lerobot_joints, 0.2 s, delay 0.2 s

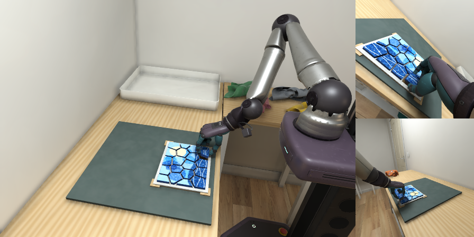R joints 71 68 50 141 7 -42 -73, 398 -24 49, 14 2 -99, 97 18 15, 18, tips 15 24 124, 15 70 125, 7 44 68, -10 41 60, -22 40 54. Torso joints 723. Base. Camera 401 736 659, 12 -84 -53, -98 -18 5
{"j1.pos": 71.4, "j2.pos": 67.9, "j3.pos": 50.5, "j4.pos": 141.3, "j5.pos": 7.1, "j6.pos": -41.8, "j7.pos": -73.3, "grip.pos": 19, "thumb_x.pos": 15.0, "thumb_y.pos": 24.4, "thumb_z.pos": 124.1, "index_x.pos": 14.7, "index_y.pos": 70.3, "index_z.pos": 125.0, "middle_x.pos": 6.5, "middle_y.pos": 44.2, "middle_z.pos": 67.7, "ring_x.pos": -10.1, "ring_y.pos": 41.2, "ring_z.pos": 60.0, "little_x.pos": -21.7, "little_y.pos": 40.3, "little_z.pos": 54.2, "t1.pos": 722.6, "forward.pos": 0.0, "left.pos": 0.0, "turn_left.pos": 0.0}

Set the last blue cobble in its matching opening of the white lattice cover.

{"j1.pos": 71.3, "j2.pos": 69.4, "j3.pos": 49.3, "j4.pos": 140.9, "j5.pos": 5.4, "j6.pos": -41.8, "j7.pos": -73.7, "grip.pos": 3, "thumb_x.pos": 15.1, "thumb_y.pos": 28.7, "thumb_z.pos": 123.4, "index_x.pos": 15.1, "index_y.pos": 66.1, "index_z.pos": 124.3, "middle_x.pos": 6.5, "middle_y.pos": 44.3, "middle_z.pos": 67.7, "ring_x.pos": -10.5, "ring_y.pos": 41.6, "ring_z.pos": 60.6, "little_x.pos": -21.4, "little_y.pos": 40.3, "little_z.pos": 54.1, "t1.pos": 722.6, "forward.pos": -0.2, "left.pos": -0.2, "turn_left.pos": 0.0}
